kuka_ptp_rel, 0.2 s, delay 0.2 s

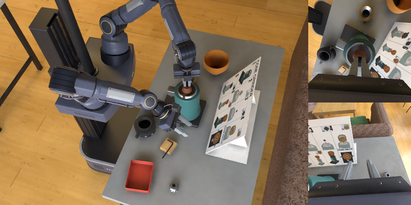R joints 32 17 32 113 102 -21 57, 549 -278 268, 69 -2 -72, -3 -100 0, 40. L joints -14 52 35 74 137 -80 163, 494 -39 246, 0 1 -100, 96 29 0, 9. Torso joints 538. Base. Camera 714 -918 1503, -22 50 -84, 96 28 -9

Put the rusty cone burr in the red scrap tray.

R: PTP_REL {A1 -0.43, A2 -0.68, A3 0.54, A4 1.20, A5 0.29, A6 0.32, A7 -0.29}
R: GRIP(54.9)
L: PTP_REL {A1 -0.44, A2 -2.03, A3 0.51, A4 -1.25, A5 -0.03, A6 -2.30, A7 -2.21}
L: GRIP(0.0)
